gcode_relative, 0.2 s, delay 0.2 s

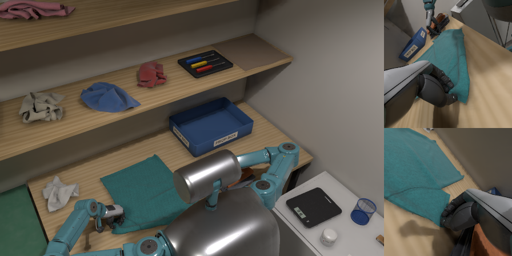R 427 -204 16, 0 0 -100, 94 34 0, 0, tips 16 40 124, 21 56 125, 4 55 125. L 431 241 16, 0 0 -100, -21 98 0, 15, tips 15 -31 124, 21 -61 126, 4 -61 125. Base. Camera -444 472 1311, 63 -43 -65, -53 -84 4

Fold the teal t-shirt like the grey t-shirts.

T1 G91 G1 X0.0 Y0.0 Z0.0 A0.0 B0.0 C0.0 S2.5
T2 G91 G1 X0.2 Y-2.5 Z-0.1 A0.0 B0.0 C0.0 S0.8
T2 M100 (thumb) 0.0 -2.3 0.0
T2 M100 (index) 0.0 3.4 0.1
T2 M100 (middle) 0.0 3.2 0.0
